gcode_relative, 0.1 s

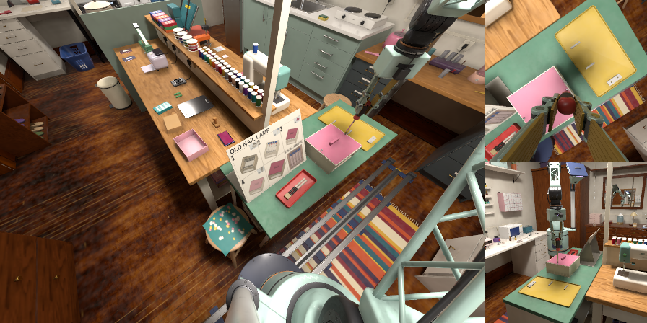R 864 63 1072, 0 0 -100, 39 -92 0, 31. Base. Camera 41 245 1565, 48 27 -83, 50 -87 0

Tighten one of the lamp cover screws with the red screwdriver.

G91 G1 X-0.3 Y-0.2 Z0.0 A0.1 B-0.4 C-8.8 S0.0
